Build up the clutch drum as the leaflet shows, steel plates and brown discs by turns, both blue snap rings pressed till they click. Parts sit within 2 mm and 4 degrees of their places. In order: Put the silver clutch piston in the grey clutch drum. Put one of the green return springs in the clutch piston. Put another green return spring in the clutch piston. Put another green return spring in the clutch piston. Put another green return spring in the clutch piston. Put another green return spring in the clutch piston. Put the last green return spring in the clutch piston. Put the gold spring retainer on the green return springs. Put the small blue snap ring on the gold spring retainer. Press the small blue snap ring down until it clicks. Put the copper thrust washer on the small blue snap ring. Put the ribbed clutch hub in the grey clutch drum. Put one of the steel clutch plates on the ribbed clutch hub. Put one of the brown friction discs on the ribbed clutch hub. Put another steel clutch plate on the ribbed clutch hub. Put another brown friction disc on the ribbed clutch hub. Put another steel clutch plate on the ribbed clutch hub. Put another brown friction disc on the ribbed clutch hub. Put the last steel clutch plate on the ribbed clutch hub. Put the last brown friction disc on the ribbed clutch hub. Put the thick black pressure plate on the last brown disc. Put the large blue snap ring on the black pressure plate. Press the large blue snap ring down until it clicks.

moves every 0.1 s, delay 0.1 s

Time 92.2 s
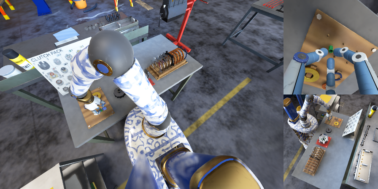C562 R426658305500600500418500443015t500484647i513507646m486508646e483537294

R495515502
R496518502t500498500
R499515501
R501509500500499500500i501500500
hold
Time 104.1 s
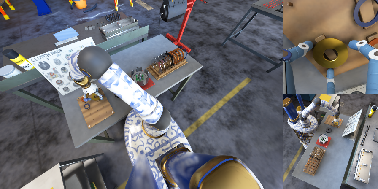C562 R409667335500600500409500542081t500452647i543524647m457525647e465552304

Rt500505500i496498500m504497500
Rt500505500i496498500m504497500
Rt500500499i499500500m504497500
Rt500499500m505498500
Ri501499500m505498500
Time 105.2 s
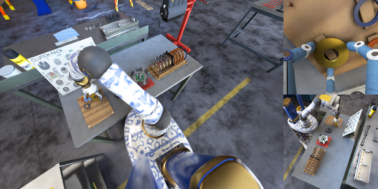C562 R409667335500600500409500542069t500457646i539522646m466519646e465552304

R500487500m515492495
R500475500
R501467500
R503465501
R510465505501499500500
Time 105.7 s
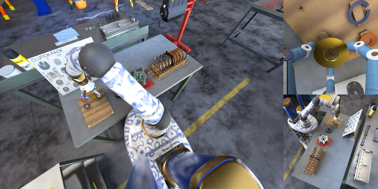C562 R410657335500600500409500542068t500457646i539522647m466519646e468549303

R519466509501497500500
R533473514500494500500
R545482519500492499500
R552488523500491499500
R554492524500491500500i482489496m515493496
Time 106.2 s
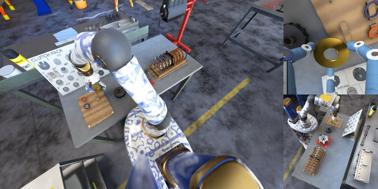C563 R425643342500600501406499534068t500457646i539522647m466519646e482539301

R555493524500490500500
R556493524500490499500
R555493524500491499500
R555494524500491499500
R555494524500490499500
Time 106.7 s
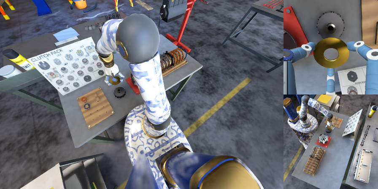C562 R455639355499600500401499517068t500457646i539522647m467519646e497533301

R555493524500490499500
R555492524500491499500
R554493524501491499500
R552496523501491500500
R548500521500491500500
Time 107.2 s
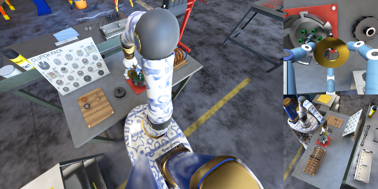C562 R484636368499600500400499499068t500457646i539522647m467519646e507531301

R533511515500494499500
R516520508
R505516502e494504508
hold
hold
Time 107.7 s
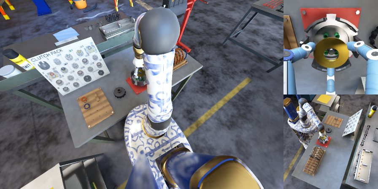C563 R496642373500600500400500492068t500457646i539522647m467519646e509532306

hold
R499503501499500499500
R498507502498500499500
R498512502i483488495m515494496
R500515500
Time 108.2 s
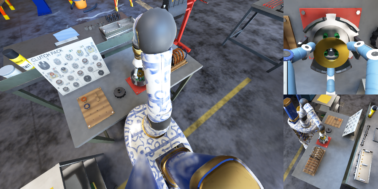C563 R496644373501600498400501492068t500457646i539522647m467519646e508533308

R500516500
R500514500
R500511500
R500507500
R500504500
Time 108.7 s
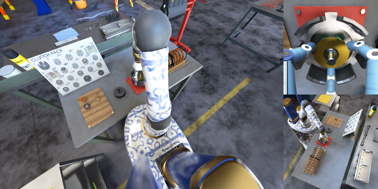C562 R496651373501600498400501492069t500457646i540522646m467520646e506535312

Ri481489495m514492496
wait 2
Ri483490496m513493496
Rt500506499i492495499m507497499
Rt500499500i500499500m500501500
Ri501500500m499501500
Rt500498500i501501500m499501500
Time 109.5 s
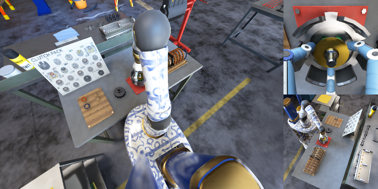C562 R496652373501600498400501492071t500456646i541522647m466521646e506536313

Rt500498500i501501500m499501500
Rt500497500i502502500m497501500
Rt500496500i504503500m493504500
Ri502502500
Ri500501500m495503500
Ri499500500
R500492500
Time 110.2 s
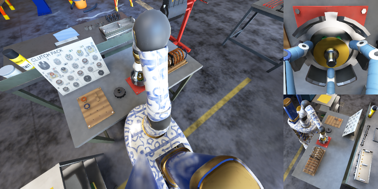C562 R496652373501600498400501492083t500451646i544525647m459524646e506536313

R500479500m499500500
R501471499
R501470499
R500479500
R500490500
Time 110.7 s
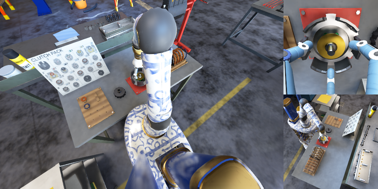C562 R496642373501600499400501492083t500450646i544525647m457525646e508533307

hold
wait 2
Rt500498501i501501501m498501501
Rt500489502i509505502m490505502
Rt500482503i518510502m481511502
Rt500473500i523513500m476514500
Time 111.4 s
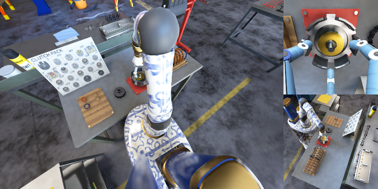C562 R496639373501600498400501492090t500447648i546527648m454526647e509532306

Rt500481499i519511498m481511498
Rt500486497
R500500500t500494498
Rt500498499
Rt500501500
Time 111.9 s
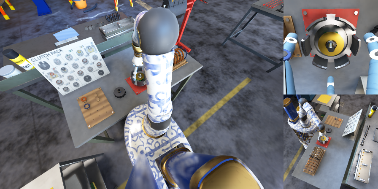C562 R496639373501600498400501492142t500418647i571541647m430541647e509532306

R496492498500499499500t500511500i495497500m505497500
R491480494500498499500t500513500i490494500m510494500
R477482485500496500500t500511500m510495500
R460496475500494501500t500507499i492495499m509495499
R449509469500492500500t500505499i491495499m509495499
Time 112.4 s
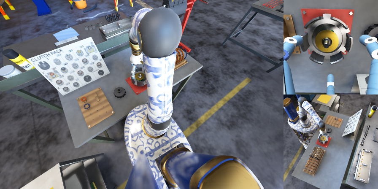C562 R491634370501600499401501489125t500431647i562536647m438536647e509531302

R446513467500491500500t500505500i491495500m509494500
R446513466500491500500t500505500i490494500m510494500
R446512467499492501500t500507500i490494500m511494500
R446512467499492501500t500507500i490494500m510494500
R446512467500491501500t500508500i490494500m510494498
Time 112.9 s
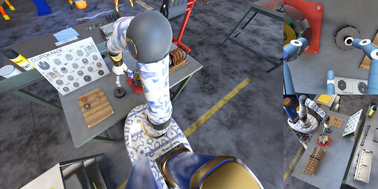C562 R463640353502600499403502474098t500439646i548528647m453527647e502531299

R447512467500491501500t500508500i490494495m510494494
R447512467500492501500t500508500i490494492m510494491
R446512467500492501500t500508500i490494488m510494488e470511499
R446513466500492501500t500511495i496498494m504498494
R446513467500491501500t500512491i496498494m504498495
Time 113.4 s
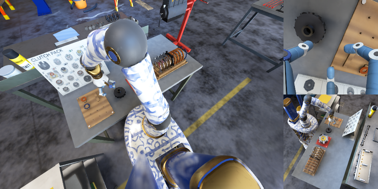C563 R434646335502600500409502459064t500452646i532518639m469518637e489535300

R447512468500491501500t500511489i497499497
R447511468500492501500t500509493i498499498
R449511469500492502500t500505500i494497497m506497497
R458514475499493502500t500499500i499500499m500501500
R471518483499496501500t500500497i500500499m499500500
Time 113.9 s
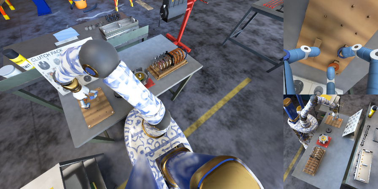C562 R406653318502600500416501446046t500468636i527516633m474515632e471545299

R484515491500498501500t500502497i497498498m502498499
R494507497t500501499i501500501m499500501
Rt500500499
hold
Rt500500499
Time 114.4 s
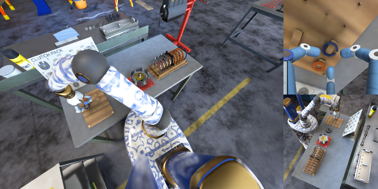C562 R397659313501600500419501442045t500468634i526515632m474515632e464551298

Rm499501500
R500502501
R498512502
R496521503500499501500
R497523502
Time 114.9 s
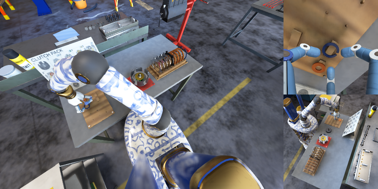C562 R397662313501600500419500442046t500468633i527515633m473516633e463552299

R499520501
R500511500
R500504500
hold
hold
Rt500502500i497498500m503498500
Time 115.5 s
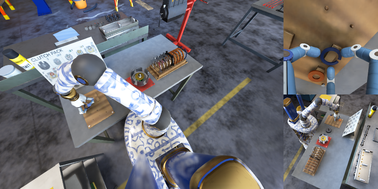C562 R396669314500600500419500441047t500468633i527515633m473516633e460556300

Rt500504500i495497500m505497500
hold
Rt500503500i495497500m505497500
Rt500501500i499500500m505497500
Rm505497500
Rt500503499i497498498m502499498
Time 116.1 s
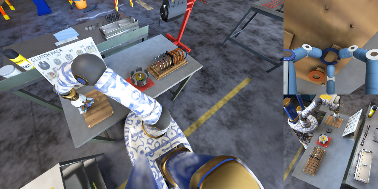C562 R396669314500600500419500441037t500472633i522513633m478512633e460556300

Rt500505498i494496497m504497497
hold
Rt500503498i495497498m503498498
R500497500i496497498
R500486500i495496498
R500474500
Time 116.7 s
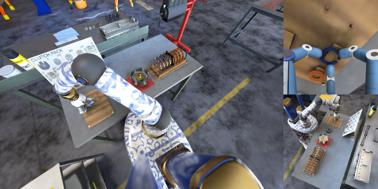C562 R396668314500600500419500441036t500472633i522513633m479512633e460555300

R501467501t500504499
R504465502i495496497
R511464506t500504498m504498498
R521466512
R533474520t500505498i494496497
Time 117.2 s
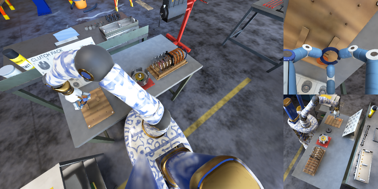C562 R399650316499600500419500441036t500472633i522513633m479512633e468548299

R544483526e531479499
R550489529
R552491530
R553492532
R552492532500501499500
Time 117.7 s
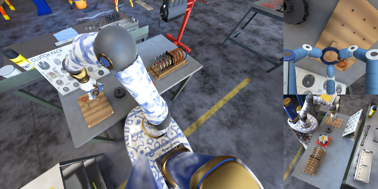C562 R423642330499600500419499441036t500472633i522513634m479512633e485537299

R552492531
R552492530
R553492531
R553492531
R552492531501500499500
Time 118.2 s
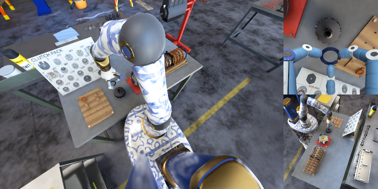C562 R451638346499600499418499442036t500472633i522513634m479512633e500531298

R552492531
R552492531
R552492531
R551492531
R549495529
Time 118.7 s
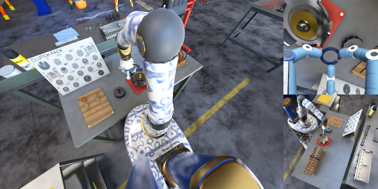C562 R479633363499600500418499442036t500472633i522513634m479512633e509530298

R541507525
R530518519500501500500
R517526511
R507525504
R501515500501500499500
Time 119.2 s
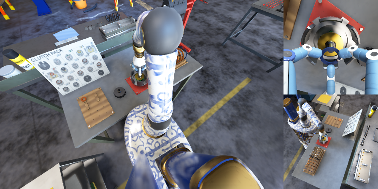C563 R496641372499600499418499443036t500472633i522513634m479512633e511532306

R499505499i495495496
hold
hold
R499501500499499500500
R499503500498497500500
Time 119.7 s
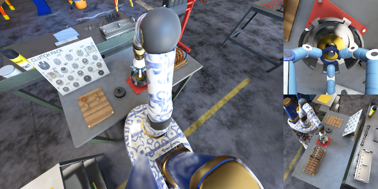C562 R496643372500600500418500443036t500472633i522513633m479512633e510533307

R499507500497497500500t500503498i496496498m502499499
R499511500
R499514500499499500500
R500516500i495496497
R500514500
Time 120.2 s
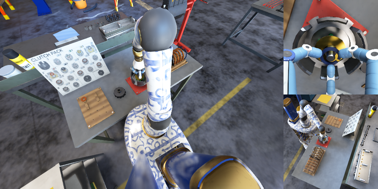C562 R495649372500600496420498440036t500472633i522513633m479512633e509534311

R500510500
hold
R500502501t500504499
hold
Rt500504498
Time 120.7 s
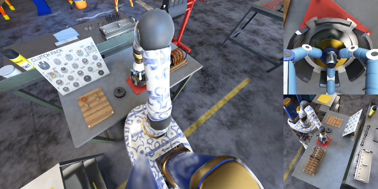C562 R495652372500600496420498440036t500472633i523513633m479513633e508536314

Rt500503499i496497498
Rt500501500i499499500m501499500
Rt500499500i501500500m499500500
Rt500498500i501501500m498501500
Rt500497500i502501500
Rt500497500i502502500m497502500
Rt500499500i502501500m498501500
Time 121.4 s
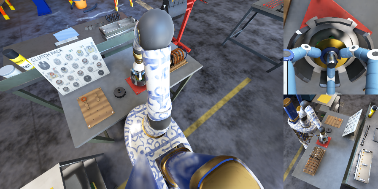C562 R495652372500600496420498440040t500470633i524514633m478513633e508536314

Ri502501500m497501500
R500499500t500501500
R500495500i500500499
R500491500t500501500
hold
R500498499
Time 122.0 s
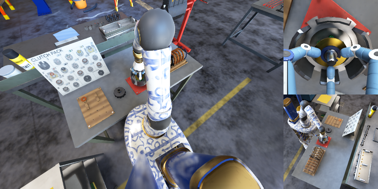C562 R495650373500600496420498440043t500470633i526515633m474515633e508535313

hold
R500499500
Rt500504500i498499500m503499500
Rt500504499i496498499m504498498
Rt500511495i486492492m515492492
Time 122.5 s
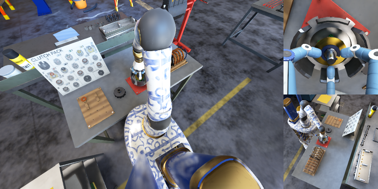C562 R495650372500600496420498440040t500472633i525514632m476514633e509535313

Rt500500499i499500500m501499500
Rt500507498i491495496m509494496
R501502500501502500500t500496503i505503504m494503504
R501505499502503500500
R501506499503503500500
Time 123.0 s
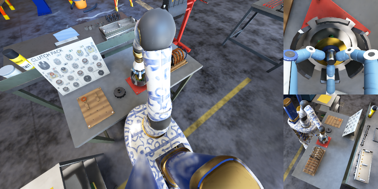C562 R496650372500600497419499441026t500477631i518510630m482510630e509535313

R500506500502502500500
R500506500
R500507500
R499509500
R499510500i501500502
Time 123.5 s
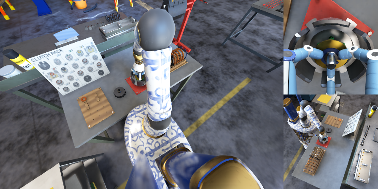C562 R496652373500600500418500443035t500475631i522513631m478513632e508535313

R499512500t500499503i501500503
R499515500t500500502i501500502m501500500
R499516500t500503501i497498500m504497498
R499518500i497498501m504497499
hold
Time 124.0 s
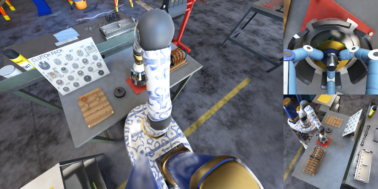C562 R496653373500600500418501443035t500475628i522513628m478514630e508535314

Rt500502503i498498503
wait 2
R498509500
R499501499t500500503i500499503m502498501
R499494499t500496504i503502504m498501502
R499489500t500493503i506503503m495503501
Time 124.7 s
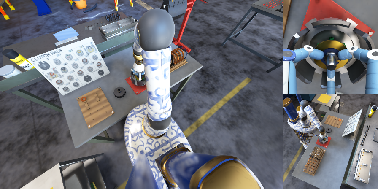C563 R496652372501600500418500443033t500475630i521512630m478513631e508535313

R500490500i505503502m494503501
hold
R500499500
Ri501501500
R500497500
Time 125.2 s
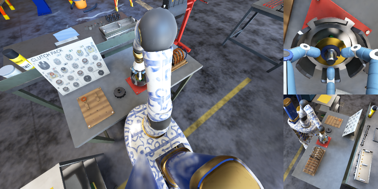C562 R496649372500600499418500443046t500469633i527515632m473515632e509534311

R500485500
R500471500
R500461499
R499458499
R493456497500500500500
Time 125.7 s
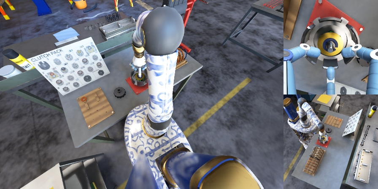C562 R496637372500600500418500443047t500469633i527516633m473516632e511532305

R485459493
R470473487
R456489482
R449505479
R447514478
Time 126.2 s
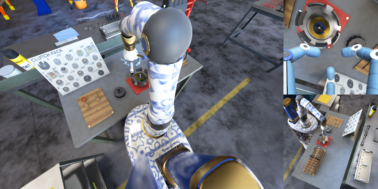C562 R481622366500600500418500443047t500469633i527516632m473516632e511529296

R446519478
R446519478
R447518478e477506507
R447518478
R446518478
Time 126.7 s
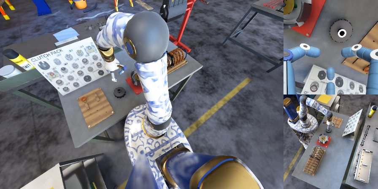C562 R452632354501600500418500443047t500469633i527516632m473516632e502531300

R447518478
R447518478
R446519478
R446519478
R446518478
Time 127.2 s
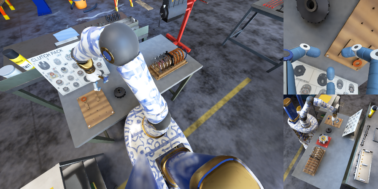C562 R424642342501600500418501443047t500469633i527516632m473516632e486538304

R447517478
R447518478
R448518479
R452518481500500501500e465529495
R465519487
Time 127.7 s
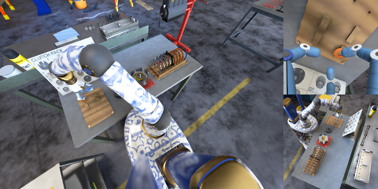C562 R396652330501600500418501443047t500469633i527516632m473516632e467552305

R478519492
R490513498
R497505500
hold
hold
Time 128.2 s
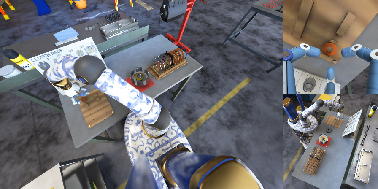C562 R387659327500600500418500443047t500469633i527516632m473516632e457560304

hold
R498510503
R497521505
R497525505499500500500
R499521502
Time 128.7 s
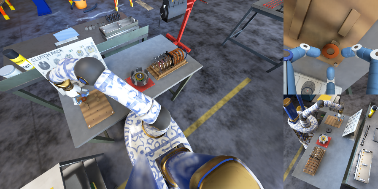C562 R386664328500600500418500443047t500469633i527516632m473516632e456563305

R500512500
hold
hold
hold
Rt500504500i496497500m504498500
hold
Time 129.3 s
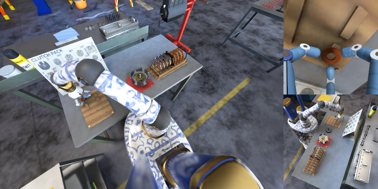C562 R386669329500600500418500443047t500469633i527516632m473516632e454566307

Ri496498500m504498500
Rt500506500i496498500m504498500
Ri496498500m504498500
Ri496498500m504498500
Rt500503500i496498500m504498500
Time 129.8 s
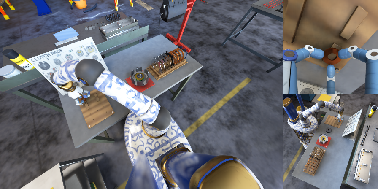C562 R386669329500600500418500443032t500477633i521512632m479512632e454566307

Rt500503500i496498500m504498500
Rt500503500i496497500m504497500
Rt500504500i496497500m504497500
Rt500504500i496497500m504497500
Rt500504500i496498500m504498500
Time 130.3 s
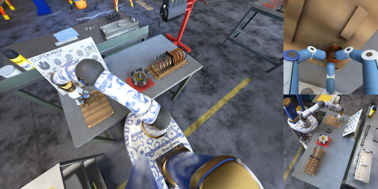C562 R386669329500600500418500443019t500482633i515508633m485508633e454566307

Rt500504500i496498500m505498500
Rt500504500i495498500m505498500
Rt500505500i496498500m504497500
Rt500505500i496498500m504497500
Rt500505500i496497500m505497500
